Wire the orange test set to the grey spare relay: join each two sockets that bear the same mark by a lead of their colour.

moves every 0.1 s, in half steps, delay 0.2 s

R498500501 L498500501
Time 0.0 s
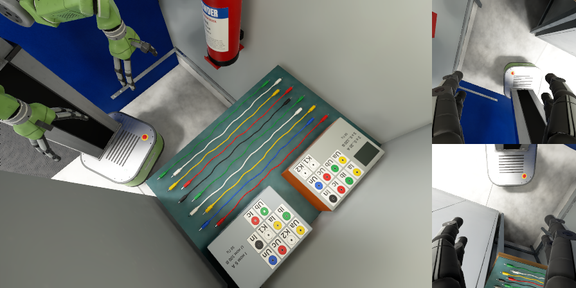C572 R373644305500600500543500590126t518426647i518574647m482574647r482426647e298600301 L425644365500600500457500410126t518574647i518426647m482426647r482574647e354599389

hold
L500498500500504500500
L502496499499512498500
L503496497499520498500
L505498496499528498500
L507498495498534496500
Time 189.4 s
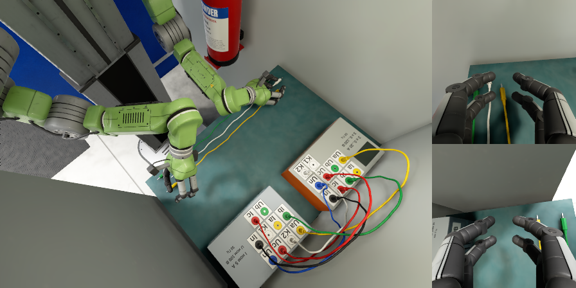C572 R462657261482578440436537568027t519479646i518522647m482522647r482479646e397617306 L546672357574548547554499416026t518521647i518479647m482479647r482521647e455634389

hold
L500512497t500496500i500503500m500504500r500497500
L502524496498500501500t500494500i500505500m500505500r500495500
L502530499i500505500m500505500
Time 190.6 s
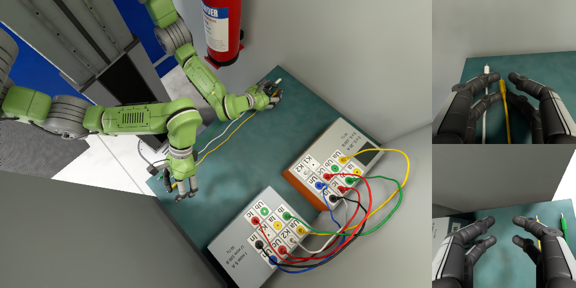C572 R461657261482578440436537568027t519479646i518522647m482522647r482479646e397617306 L547680356574547548555500416010t518513647i518487647m482489645r482512646e456635387

Lt500494500i500506500m500505500r500495500
Li500505500m500501500r500499500
Lt500496498i500507497m500508497r500492497
Lt500481489i500527484m500528484r500472484
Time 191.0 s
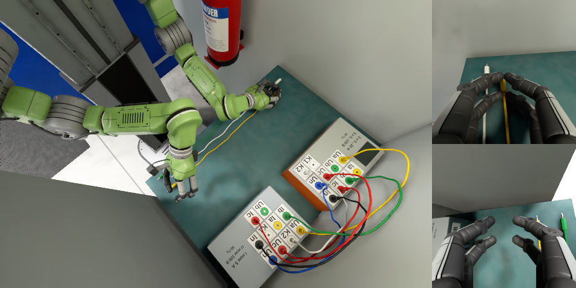C572 R461657261482578440436537568027t519479646i518522647m482522647r482479646e397617306 L547679356574547548555500416000t518506647i518492647m482491647r482510647e456635387

Lt500468477i500543465m500545466r500455466
L500506500t500462468i500550450m500552450r500448451
Li500550451
L498506501t501464470
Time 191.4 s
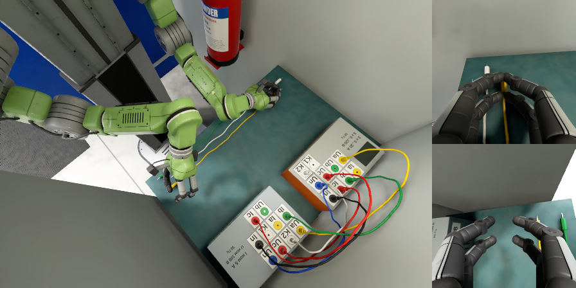C572 R462657262482578440436537568027t519479646i518522647m482522647r482479646e397617306 L547679357574547548555500416000t518503646i518494646m482493646r482508646e456635387

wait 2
L498498501
L498490501
L501482502
L500478500500498500500
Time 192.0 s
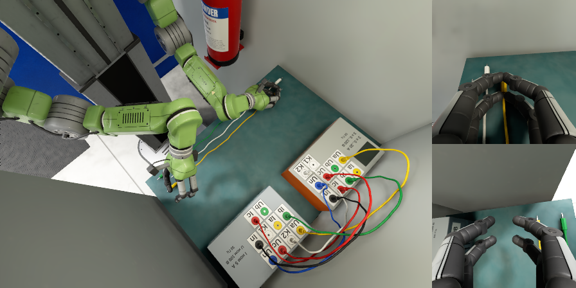C572 R462657262482578440436537568027t519479646i518522647m482522647r482479646e397617306 L547679357574547548554500416000t519503645i518494646m482493646r482508646e456635387

L498484501
hold
hold
hold
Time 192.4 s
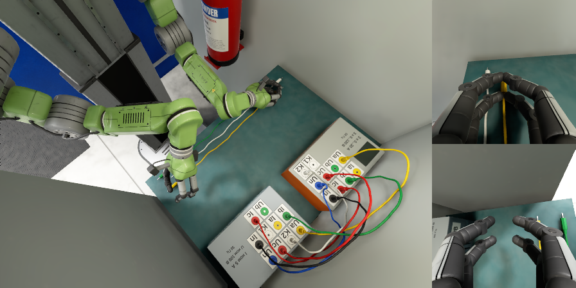C572 R462657261482578440436537568027t519479646i518522647m482522647r482479646e397617306 L547676357573547549555500417000t519503645i518494646m482493646r482508646e456634387

L500486500493500501500
L500472497483500501500
L502464496473498504500
L503460495469498507500
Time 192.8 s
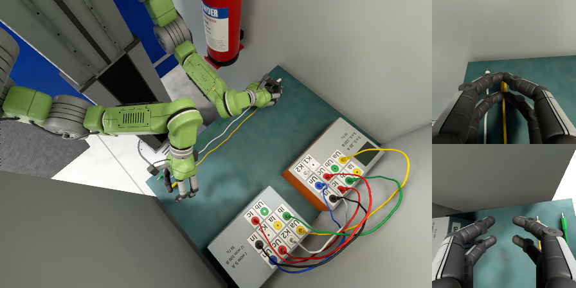C572 R462657261482578440436537568027t519479646i518522647m482522647r482479646e397617306 L547674356573549547555497417000t519503645i518494646m482493646r482508646e455634388

L504460489468496508500
R498500501500498503500 L504462486466494509500
R494506505496494511500 L506466482468494511500
R487512513491490518500 L506470479469494512500
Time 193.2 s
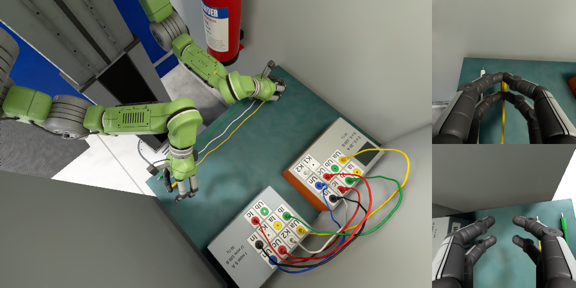C572 R462657262482578440436537568027t519479646i518522647m482522647r482479646e397617306 L548667354569563536558481421000t519503645i518494646m482493646r482508646e453632389

R483518517489490524500 L507472477469492512500
R481522518489490527500 L507474474470488514500
R481524518490490529500 L506478472471486516500
R481526518491490530500 L507480471473486514500
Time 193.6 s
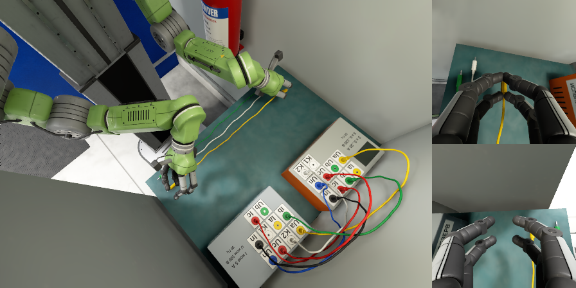C572 R459660264475571434427530561027t519479646i518522647m482522647r482479646e397618306 L549661349562575523564469430000t519503645i518494646m482493646r482508646e455630386

R483528517491492530500 L507486471474486513500
R481530518493494529500 L504492473479488512500
R481534521494496531500 L502494483487492506500
R480536519494496531500
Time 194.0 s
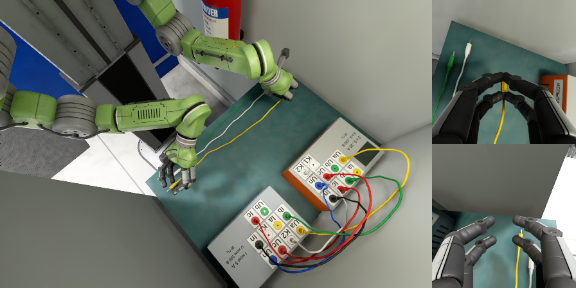C572 R455665267465559427417517554027t519479646i518522647m482522647r482479646e400619307 L551658342551585513574464444000t519503645i518494646m482493646r482508646e460628381

R484530515496496527500
R488522510497498518500e521492504 L498498501
R492510506499500508500 Le503506497
hold
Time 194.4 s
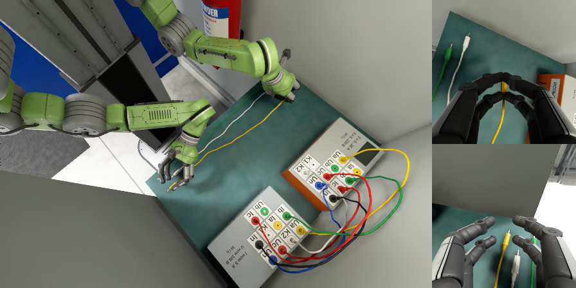C572 R451672271456548424414502551027t519479646i518522647m482522647r482479646e406619308 L551657341550586511576463447000t519503645i518494646m482493646r482508646e462627380

hold
L498496501500500500500
hold
R500502500500498500500t500503500i500497500m500497500r500503500
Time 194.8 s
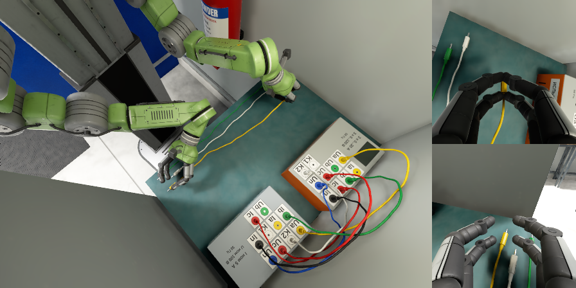C572 R451672271455547424414500551027t519479646i518522647m482522647r482479646e407618308 L551657341550586511576463447000t519503645i518494646m482493646r482508646e462628379

R503512497500488500500t500505500i500495500m500495500r500504500e489506499
R503524495502482499500r500505500
R502530496500486497500t500501500i500499500m500499500r500501500 L497498500
R499528498499492498500t500509497i500486495m500486495r500514495
R498520501t500501500i500498500m500498500r500501500
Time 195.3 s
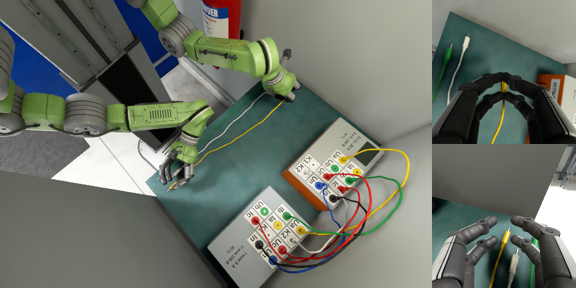C572 R452675271460547421411500545019t519483646i518518647m482518647r482482646e405620308 L551657341550586511576463447000t519503645i518494646m482493646r482508646e463628379

R498512501t500507498i500490497m500490497r500510497
R498508501t500497501i500505502m500505502r500495502
R498506501t500500501i500501502r500496502
Rt500501502i500500502r500495502
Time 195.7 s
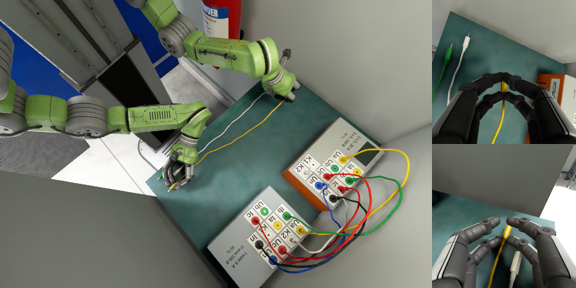C572 R452679270463547420409500542008t519487645i518512645m482512645r482488645e404622308 L551657341550586511576463447000t519503645i518494646m482493646r482508646e463628379

R497504500i500497501m500503501
Rt500505500i500495500
Rt500506500i500495500
Rt500506500i500495500
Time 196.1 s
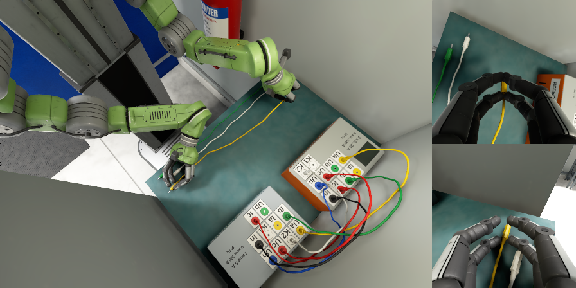C572 R452680270463547419409500541007t519489647i518511647m482513645r482487645e405622308 L551657341550586511576463447000t519503645i518494646m482493646r482508646e463628379

Rt500501500i500498500m500501501r500499501
Rt499512494i500482491m500484494r500517494
Rt499526483i500463474m500465479r500536479
Rt500528481i500460470m500461475r500539474
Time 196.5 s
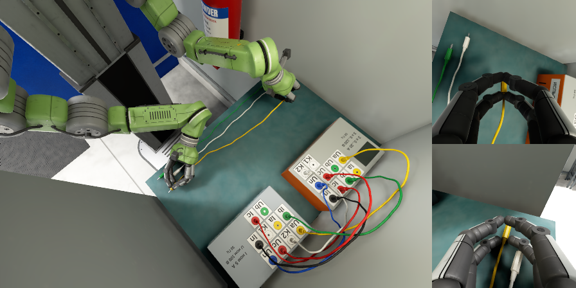C572 R452680270463547419409500542000t519494647i518508647m482513645r482487645e405622308 L551657341550586511576463447000t519503645i518494646m482493646r482508646e463628379

R497504500t500531478i500458465m500460471r500539471
Rt500536470i500451452m500453459r500546458
Rt500536470
hold
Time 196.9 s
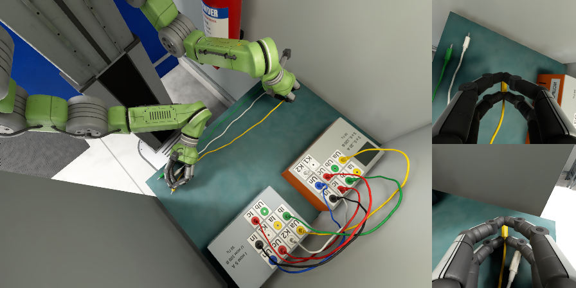C572 R452680270463547420409500541000t519496645i518505646m482509644r482493644e405622308 L551657341550586511576463447000t519503645i518494646m482493646r482508646e463628379

Rt500535471
R497500500502502499500
R497488497502502490500 L499492498
R500470490504502479500 L500482497498500501500
R505452483504504471500 L499474493
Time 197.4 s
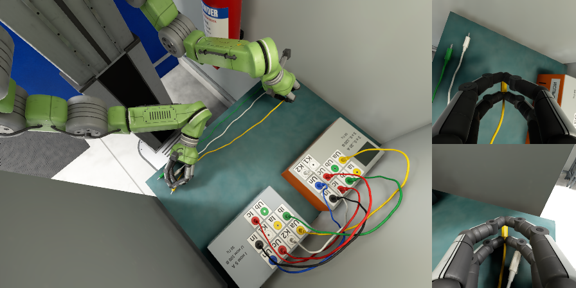C572 R452680270463548420409501542000t518497645i518505646m482509644r482493644e405622308 L551657341550586511576463447000t519503645i518494646m482493646r482508646e463628379

R507440477508506465500m500453458e461474493 L500470490496498501500
R512430467509506464500 L500466484494498502500e517492486
R517422458511506466500e477492498 L502464480493496503500e522492482
R522420451512508467500 L505466475493496503500
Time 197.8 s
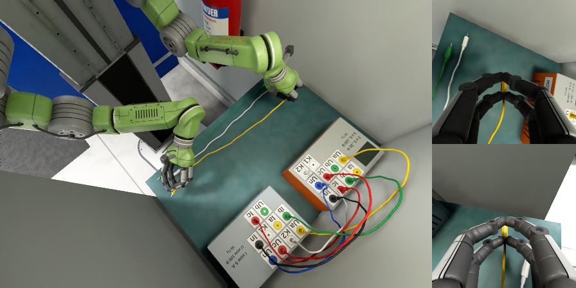C572 R454669266473559424413519545000t518497645i518505646m482509644r482493644e397619307 L551652339549587510577463448000t519503645i518494646m482493646r482508646e464626378

R528420449514510466500e500498503 L509462472490496503500
R529428453514512466500e514502501 L509466472490494503500
R531434459513512469500e526498497 L507468474491494505500
R532442464514514470500 L507470474491494505500
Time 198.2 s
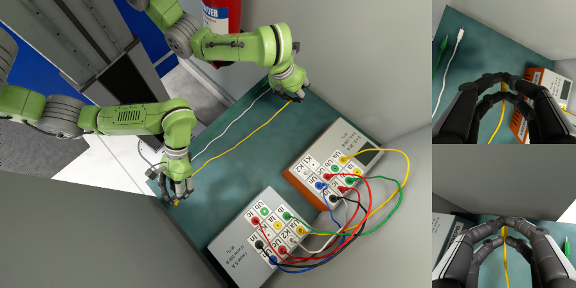C572 R460653256485572432423534554000t518497645i518505646m482509644r482493644e393617307 L553645334546589505579462453000t519503645i518494646m482492646r482508646e469623374

R533450471514516470500e540496488 L508472475491494505500
R534460478514518470500e538500487 L508476478489492506500
R533466484514518470500e536494487 L511478478487490506500e514490491
R533472486516520472500e534494485 L512480477485488507500
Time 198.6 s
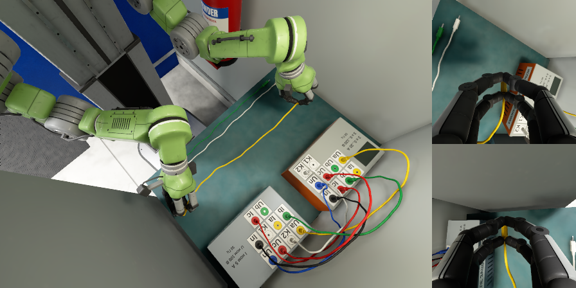C572 R467642249495581442439543566000t518497645i518505646m482509644r482493644e399616305 L555639328543590502583462459000t519503645i518494646m482493646r482508646e474619370

R532476489514522473500 L514482479484486508500
R531478490515522475500 L516482479484484508500
R531480493515524475500 L518484478482484507500
R531480493513524474500e529498482 L517484476481482508500
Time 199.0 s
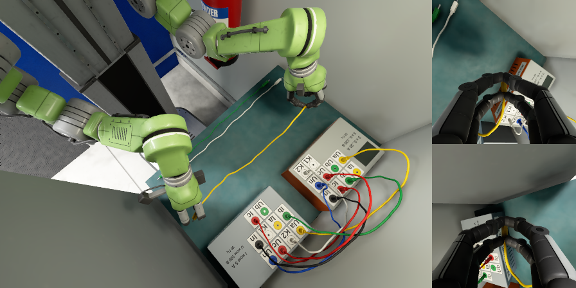C572 R475636246504587451459546579000t518497645i518505646m482509644r482493644e407615302 L558635323538592495588463472000t519503645i518494646m482493646r482508646e480615366

R531482493513526474500e527500483 L515486477481480508500
R530484496514526476500e521492485 L515486477481480508500e512492496
R532484498512526477500 L515486477481480508500
R530488499512526477500 L514490479482480509500
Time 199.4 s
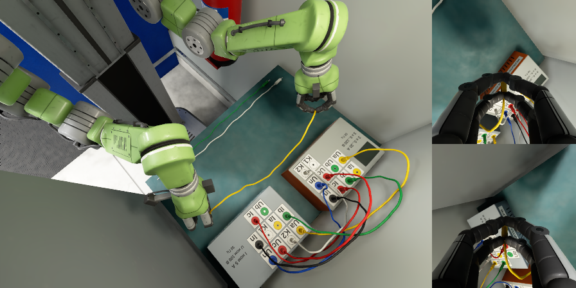C572 R481633245511590458480543588000t518497645i518505646m482509644r482493644e413613299 L561633318534594489593465487000t519503645i518494646m482493646r482508646e485611364

R530486499511528476500 L514488479481478508500
R530486499510528477500e520502489 L512488477479478506500
R530488499510528477500e520506489 L510488477481478505500e510488497
R531488500510528477500e518504491 L510488477481478505500
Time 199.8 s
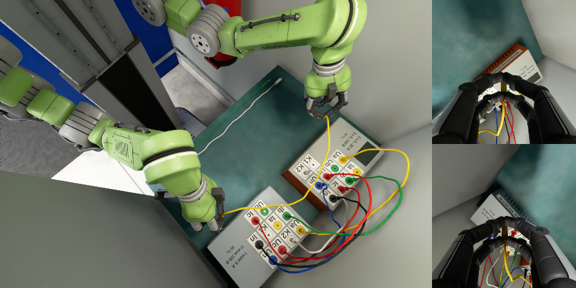C572 R490630244520591464509535593000t518497645i518505646m482509644r482493644e416610296 L565630312530593480595472509000t519503645i518494646m482493646r482508646e489608362

R532486502510530477500e515496493 L508488475479476506500
R532490502508530478500 L504492476479476506500
R537490504507530477500 L501490473481476505500
R541492506507528477500 L494492471481476505500
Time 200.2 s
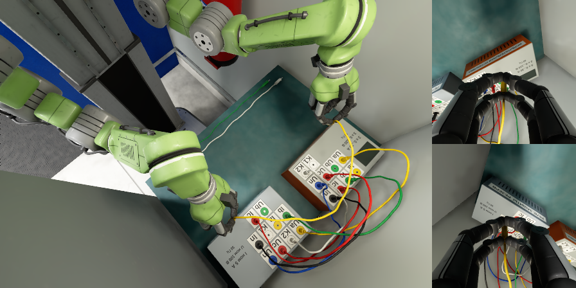C572 R497628244527590465534525591000t518497645i518505646m482509644r482493644e420611295 L567628306529591472593479529000t519503645i518494646m482493646r482508646e491606361

R543492509505528478500 L488492466478474505500
R549492512505530478500 L478494461477474503500
R556494519505530478500 L471494454477472503500
R564494528505530478500 L462494443478472505500
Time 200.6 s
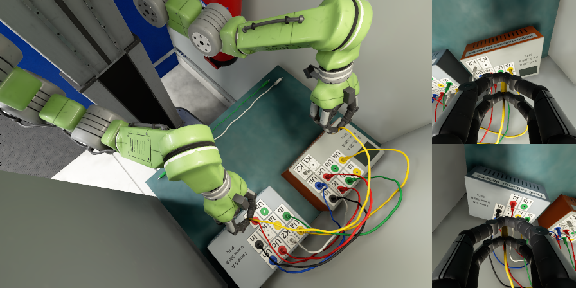C572 R507626245533587463556514582000t518497645i518505646m482509644r482493644e423610294 L566626299532588464587488548000t519503645i518494646m482493646r482508646e490606361

R564494538504526479500 L457496437480474504500
R551496538501518486500 L460496445486484501500
R531498532501508492500 L466498461493492501500
R512498518 L479498481
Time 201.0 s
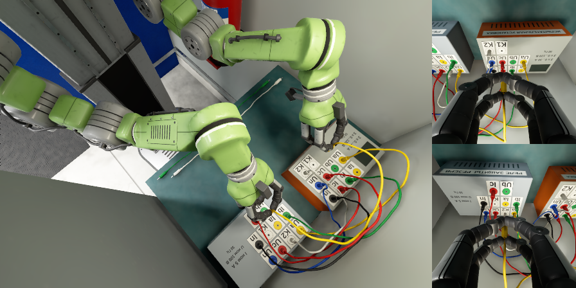C572 R521625251538583458573502569000t518497645i518505646m482509644r482493644e430609296 L559626287537583458576499565000t519503645i518494646m482493646r482508646e485608360

R501498507
R497498500500500500500 L497498500
hold
hold
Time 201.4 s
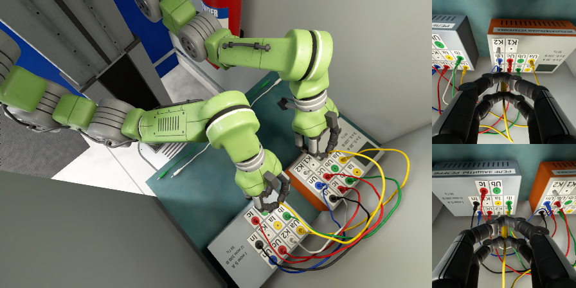C572 R524625255539582458574499567000t518497645i518505646m482509644r482493644e432609297 L555625283538582457574500567000t519503645i518494646m482493646r482508646e483609358

R502498493500502500500 L522498498
R506498482501504502500 L547498495
R511500473503508503500 L572500490503500500500
R515502467504510502500 L586502489
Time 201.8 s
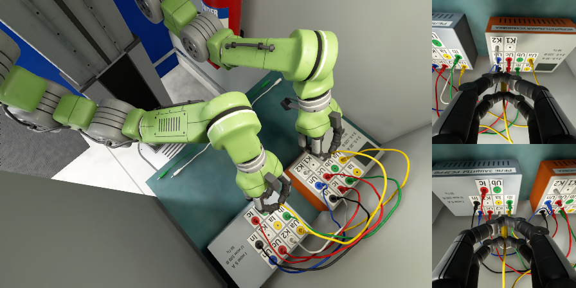C572 R524625253538582458575500566000t518497645i518505646m482509644r482493644e433608297 L559625282538582457574500567000t519503645i518494646m482493646r482508646e484609358

R516504466504510502500 L592502487503500500500
R515506467504512505500 L592506490503500500500
R514516470505516506500 L588516491503500500500
R513530474507516505500 L578526491503500500500
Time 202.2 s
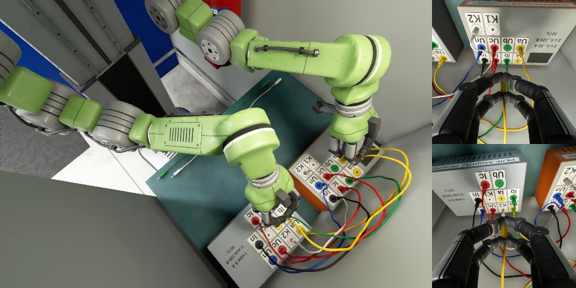C572 R528626246533584457579500561000t518497645i518505646m482509644r482493644e438605294 L578627279537584459575500567000t519503645i518494646m482493646r482508646e496603351

R508538481504510502500 L555532494
R501536489 L529532497
R497522497 L507520499
hold
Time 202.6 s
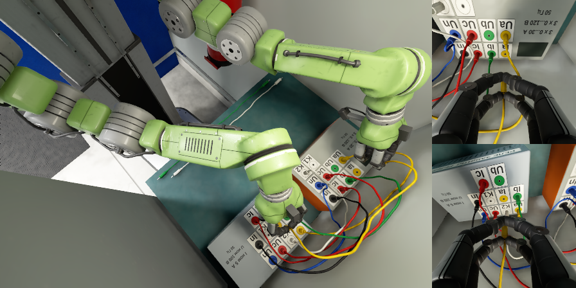C572 R531633241526587458585500553000t518497645i518505646m482509644r482493644e444602291 L593633278535585461575500566000t519503645i518494646m482493646r482508646e508598346

R496498501500500500500
hold
hold
hold
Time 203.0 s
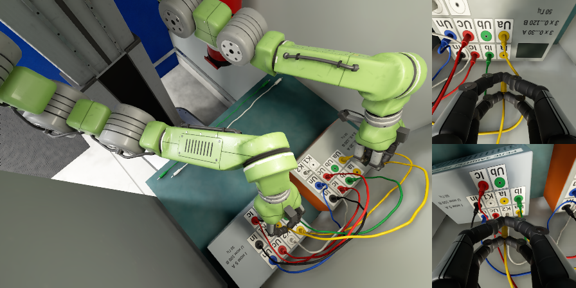C572 R530635241526587458585500553000t518497645i518505646m482509644r482493644e444604291 L593634278536584460575499566000t519503645i518494646m482493646r482508646e509599346

hold
hold
hold
hold
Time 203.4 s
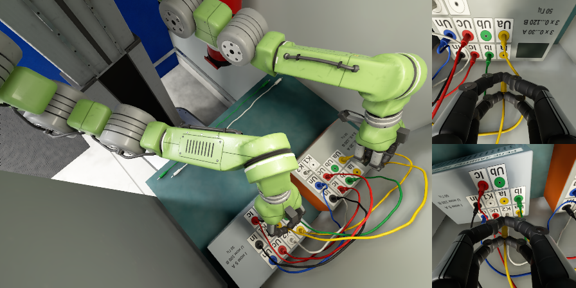C572 R531635241526587458585500553000t518497645i518505646m482509644r482493644e444603291 L593635278536584460575499566000t519503645i518494646m482493646r482508646e509599346

hold
R498502501 L498502501
R498518501 L497520500
R496536501 L497538500
R496550501 L496550501
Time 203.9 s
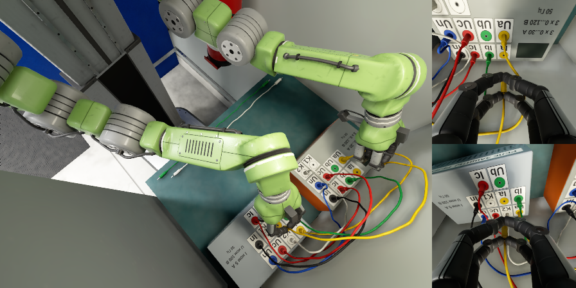C572 R531635241526587458585500553000t518497645i518505646m482509644r482493644e444604291 L593635278536584460575499566000t519503645i518494646m482493646r482508646e509599346

R498552501 L496552501
R498544501 L497546500
R498534501 L497536500
R497526500 L496528501t500464471
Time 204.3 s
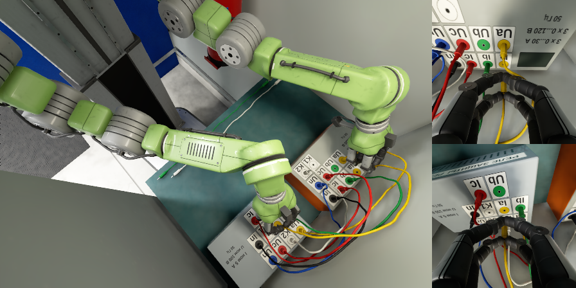C572 R531645241526587458585501553000t518497645i518505646m482509644r482493644e442607291 L593644278536584461575499566000t519503645i518494646m482493646r482508646e508603347

R496520498 L496520501
R496516501 L497514500
R496512501 L497512500
R496510501 L497510503
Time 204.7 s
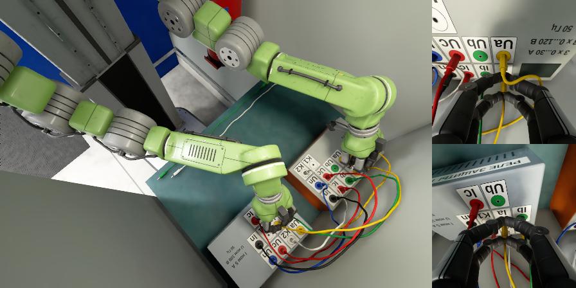C572 R531651241526587458585500553000t518497645i518505646m482509644r482493644e442610291 L593651278536584460575499566000t519503645i518494646m482492646r482508646e507605347

hold
hold
hold
R497514500 L497514500
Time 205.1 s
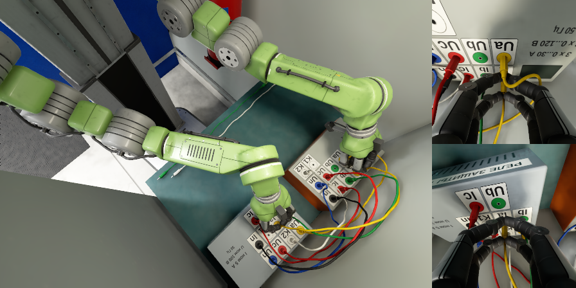C572 R530652241527586457585500553000t518497645i518505646m482509644r482493644e441610291 L593652278537584460575499566000t518503645i518494646m482492646r482508646e507606347

R497522500 L497522500
R497526500 L497530503
R497534503 L495536504503500503500
R495544504 L495544504
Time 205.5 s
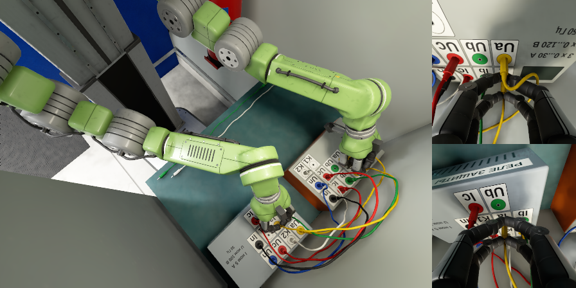C572 R531653241527586457585500553000t518497645i518505646m482509644r482493644e441611291 L593653277537584460575499567000t518503645i518494646m482492646r482508646e507606347

R496550501 L495552504
R496546501 L497544503
R496540501 L497540503
R497522500 L498522501
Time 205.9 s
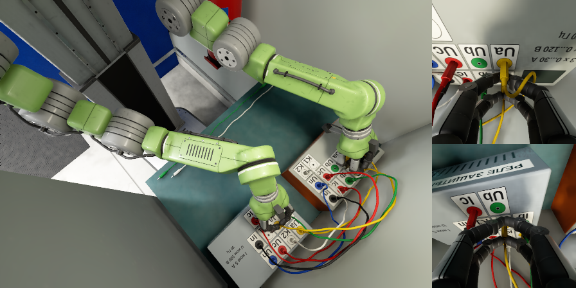C572 R531655241529585456585499553000t518497645i518505646m482509644r482493644e441612292 L593654278538583459575499567000t518503645i518494646m482493646r482508646e507607348

R499504498 L500504500
R499500498 L500500500
hold
hold
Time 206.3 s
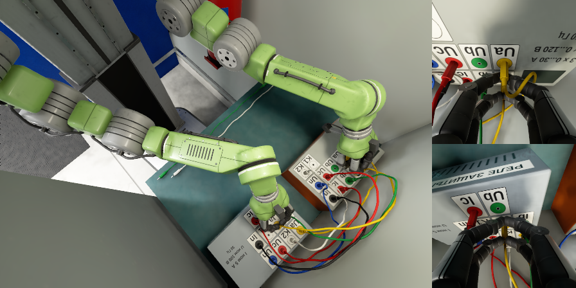C572 R530655241527586457585500553000t518497645i518505646m482509644r482493644e441612292 L593654278537584459575499567000t518503645i518494646m482493646r482508646e507607348

hold
Rt500535472i500451453m500453459 Lt500465471i500550452m500551451
Rt500527480i500459466m500460470r500539470 Lt500472480i500542466m500544465r500457465
Rt500508494i500482489m500481491r500517491 Lt500492494i500519489m500520488r500480488
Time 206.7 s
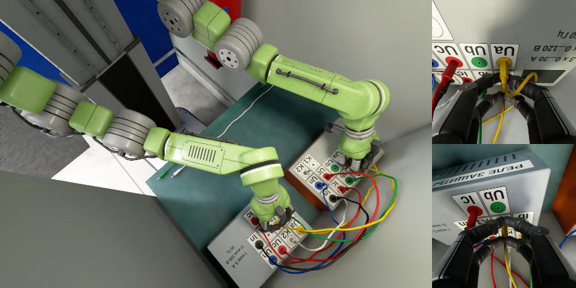C572 R531655241526587458585500553000t518497645i518505646m482509644r482493644e441611291 L593654278536584460575499566000t518503645i518494646m482493646r482508646e507607347

Rt500492501i500505500m500502501r500496501 Lt500509501i500495500m500497499r500503499
Rt500490502i500510501m500506502r500492502 Lt500512502i500491501m500492501r500507501
Rm500507503r500491503 Lt500511502m500491501r500509501
Rm500507502r500492502 Lt500509501m500491501r500508501
Rm500506502r500498501 Lm500497500r500503500
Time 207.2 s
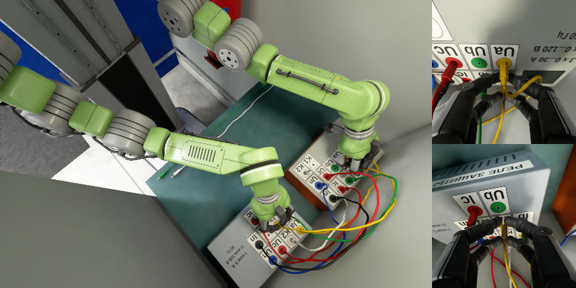C572 R531654241526587458585500553001t518490645i518508645m482510645r482490645e441611291 L593654278536584460575499566002t518510645i518492645m482491645r482509645e507606347

Rt500499500 Lt500503500i500499500m500501500
Rm500505501 Lt500501501m500502500r500499500
Rt500499500r500501500 Lt500499501
Lr500499500
Rt500499500 Lt500497500
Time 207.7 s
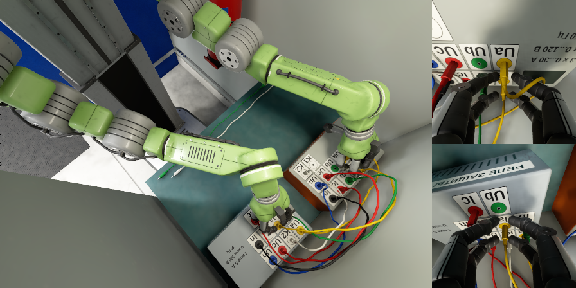C572 R530655241526587458585500553013t518486647i518515647m482515647r482485647e441611291 L593655278536585461575499567017t518519647i518486647m482485647r482515646e507606347

R498498501 Lt500497499
R498492501t500499500 L497490500
R498478501m500504501e506480498 L497476500e503482497
R498458501e506464498 L497460500e503466497
R498444501e506454498 L498446501e503454497
R496448501m500502501e506454498 L497448503e503454497
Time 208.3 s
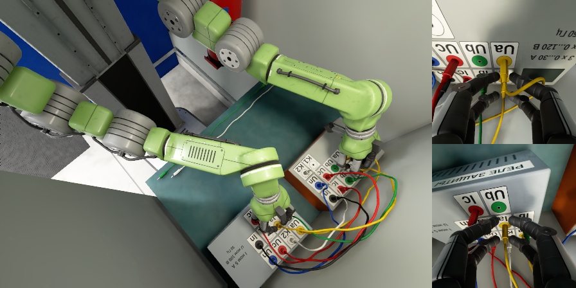C572 R530653241526587458585500553014t518485646i518515647m482515647r482485647e441610291 L593653278536585461575499566013t518515647i518486647m482485646r482515646e507605347

R497454500t500501500m500498500e506456498 L496452501e503454497
R497460500m500497499e504458499 L497460500e503458497
R497462500e504460499 L497462500e503460497
R497462500m500498499e504460499 L498462501e503460497
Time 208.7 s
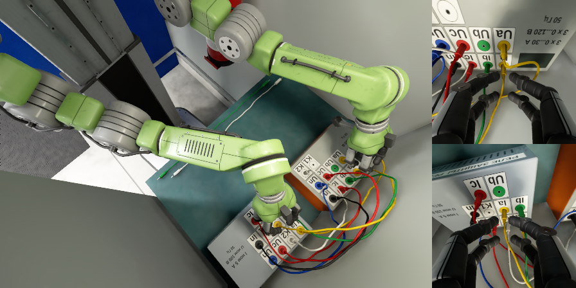C572 R530642241526587458585500553014t518485647i518515647m482518648r482485647e441600291 L593642278536585461575499567013t518515647i518486647m482485646r482515646e507596347

R497462500e504460499 L497460500e503458497
R497468500e503462497 L497468500e502462499
R496484501e502476499 L496482501e502476499
hold
